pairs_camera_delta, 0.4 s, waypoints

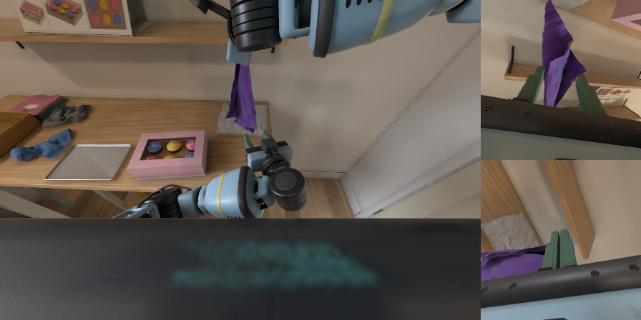R -14 -306 399, -18 -52 84, 20 -85 -48, 2. L 47 -70 486, -26 -63 73, -96 21 -16, 50. Base. Head 0 52. Camera 574, 0 -62 -79

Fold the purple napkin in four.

R: position x=+0 y=+0 z=+0 grip=+3 | L: position x=+0 y=-7 z=+7 rotation rx=+0.1 ry=+0.2 rz=+0.2 grip=-5 | base forward=+0 left=+0 turn_left=+0.0 | head pan=-0.1 tilt=+0.0
